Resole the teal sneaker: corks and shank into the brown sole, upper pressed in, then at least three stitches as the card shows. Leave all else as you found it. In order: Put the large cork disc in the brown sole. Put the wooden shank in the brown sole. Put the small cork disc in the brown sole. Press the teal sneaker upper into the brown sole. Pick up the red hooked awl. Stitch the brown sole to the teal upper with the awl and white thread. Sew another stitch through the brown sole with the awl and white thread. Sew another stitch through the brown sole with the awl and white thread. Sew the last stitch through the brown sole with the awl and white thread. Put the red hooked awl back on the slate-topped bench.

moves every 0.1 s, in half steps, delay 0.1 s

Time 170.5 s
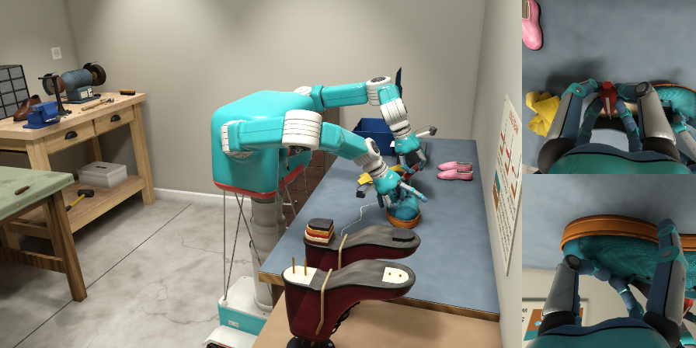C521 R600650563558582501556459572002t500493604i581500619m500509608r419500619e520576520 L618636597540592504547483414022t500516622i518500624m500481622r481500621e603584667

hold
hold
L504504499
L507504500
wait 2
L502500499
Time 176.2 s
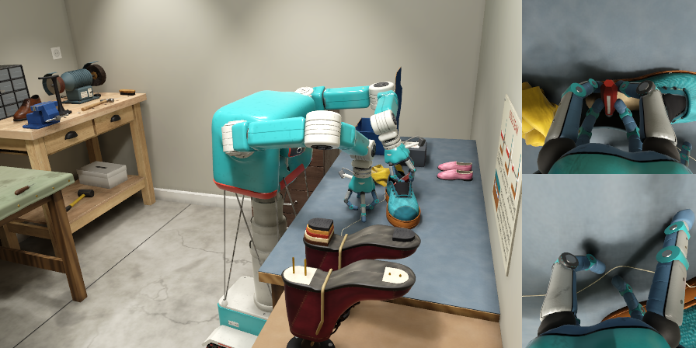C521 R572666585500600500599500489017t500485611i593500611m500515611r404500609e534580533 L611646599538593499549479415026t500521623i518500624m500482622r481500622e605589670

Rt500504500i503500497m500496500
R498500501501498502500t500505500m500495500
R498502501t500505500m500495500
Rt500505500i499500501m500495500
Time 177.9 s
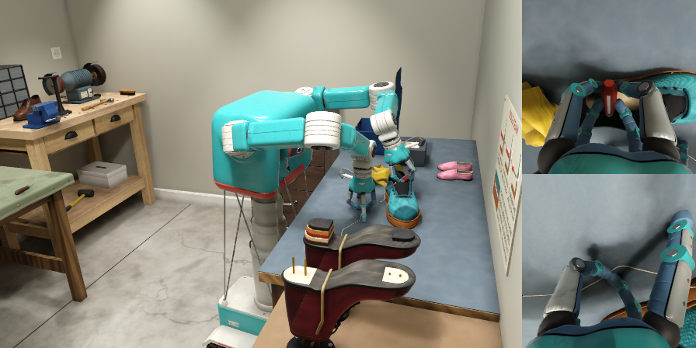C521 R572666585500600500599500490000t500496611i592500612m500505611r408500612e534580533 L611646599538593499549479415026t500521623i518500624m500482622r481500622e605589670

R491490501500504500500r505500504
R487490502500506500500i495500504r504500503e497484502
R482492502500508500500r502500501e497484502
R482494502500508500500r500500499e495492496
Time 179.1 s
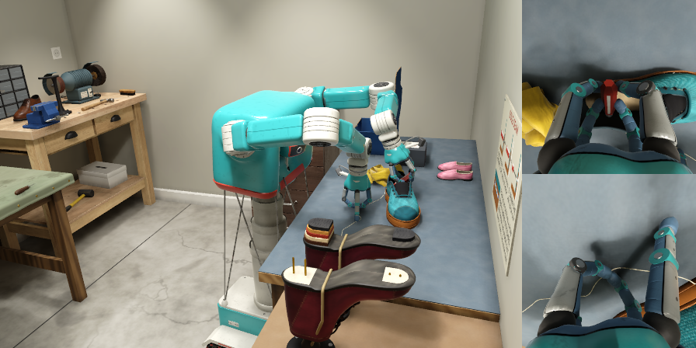C521 R568664585499600500598501483000t500496611i584500618m500505611r418500619e532578532 L611646599538593499549479415026t500521623i518500624m500482622r481500622e605589670

hold
hold
hold
hold
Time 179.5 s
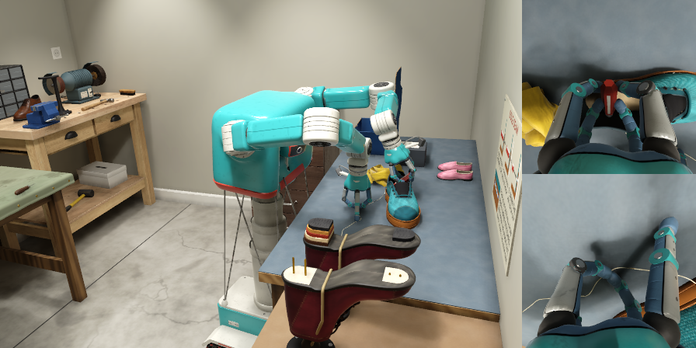C521 R568664585499600500598501483000t500496611i584500618m500505611r418500619e532578532 L611646599538593499549479415026t500521623i518500624m500482622r481500622e605589670

hold
R496498501
R494498502
R491498501
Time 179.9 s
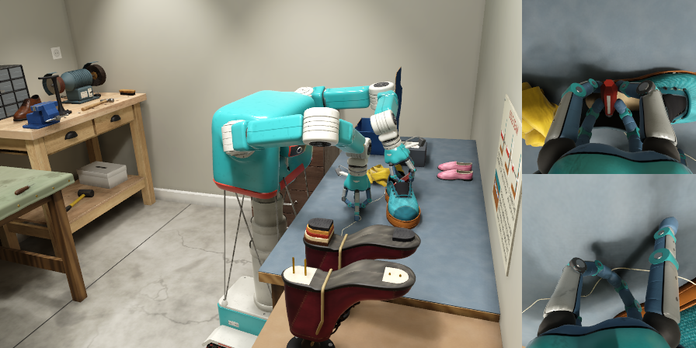C521 R568664585499600500598501483000t500496611i584500618m500505611r418500619e532578532 L611646599538593499549479415026t500521623i518500624m500482622r481500622e605589670

R491498501
hold
hold
hold
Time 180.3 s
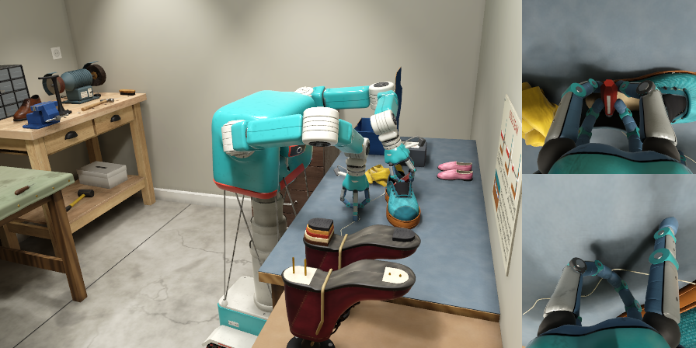C521 R567664586499600500598501483000t500496611i584500618m500505611r418500619e532577532 L611646599538593499549479415026t500521623i518500624m500482622r481500622e605589670

hold
hold
hold
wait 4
R494498509499502498500
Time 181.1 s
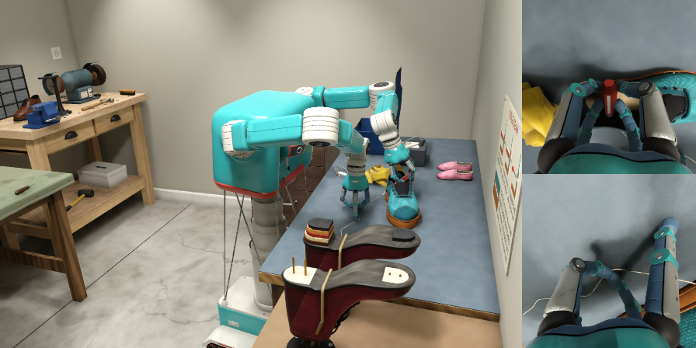C521 R567664586499600500598501483000t500496611i584500618m500505611r418500619e532577532 L611646599538593499549479415026t500521623i518500624m500482622r481500622e605589670

R490498517499504498500
R489498520500506500500
R491498518500506500500
R493498517500504500500
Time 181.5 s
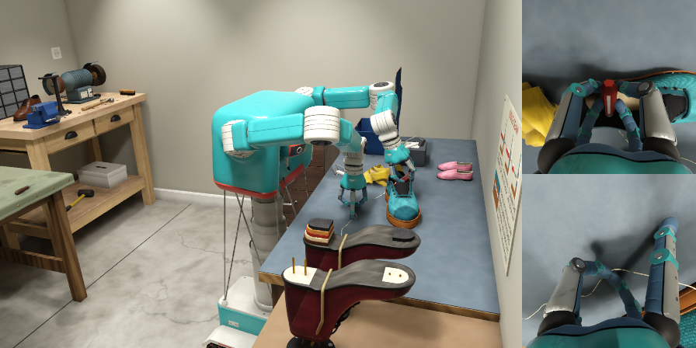C521 R565664589499600500598501479000t500496611i584500618m500505611r418500619e533577533 L611646599538593499549479415026t500521623i518500624m500482622r481500622e605589670

R494498516500504500500
R496498515500504500500
R496498515500504500500
hold
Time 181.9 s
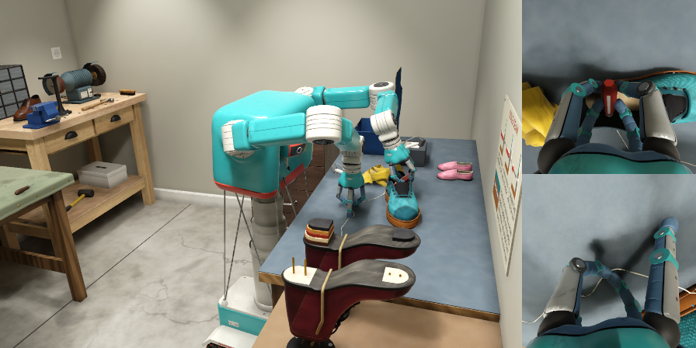C521 R565664592499600500597501476000t500496611i584500618m500505611r418500619e535577535 L611646599538593499549479415026t500521623i518500624m500482622r481500622e605589670

R498498504
hold
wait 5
R499498506500504500500
R501498509500508500500
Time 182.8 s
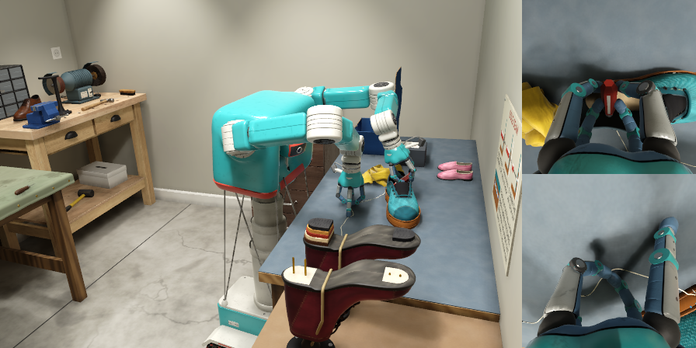C521 R564664593499600500597501476000t500496611i584500618m500505611r418500619e535577536 L611646599538593499549479415026t500521623i518500624m500482622r481500622e605589670

R501498509
hold
hold
hold
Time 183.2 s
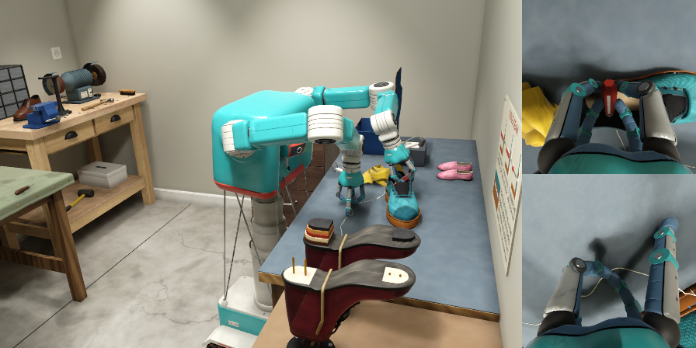C521 R565664594499600500596501472000t500496611i584500618m500505611r418500619e536577537 L611646599538593499549479415026t500521623i518500624m500482622r481500622e605589670

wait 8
R503498491500498500500
R508496480500494500500
R511496473500492500500
R510494476500492500500
R511494478500492500500
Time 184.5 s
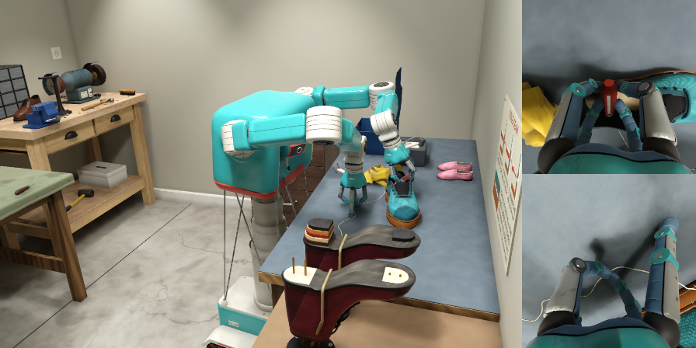C521 R566664590499600500597501476000t500496611i584500618m500505611r418500619e534578535 L611646599538593499549479415026t500521623i518500624m500482622r481500622e605589670

R513494476499492498500
R513496476499492498500
R511496480500492500500
R506496488
